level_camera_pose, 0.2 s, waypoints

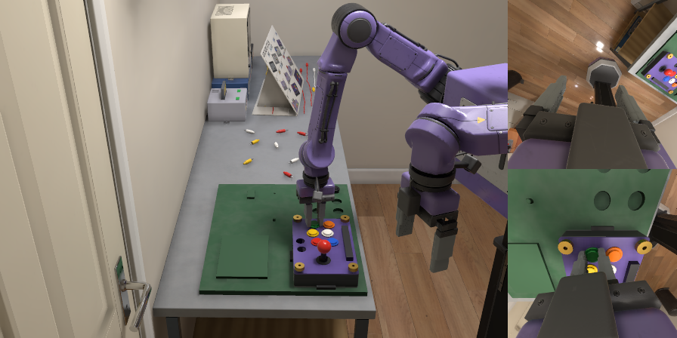R 145 906 1317, 0 100 0, 99 0 14, 23. L 266 592 780, 0 100 0, -32 0 95, 94. Base. Camera 982, -1 49 87, 100 2 0
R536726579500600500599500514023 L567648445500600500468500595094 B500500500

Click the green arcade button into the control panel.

R536728579500600500599500514000
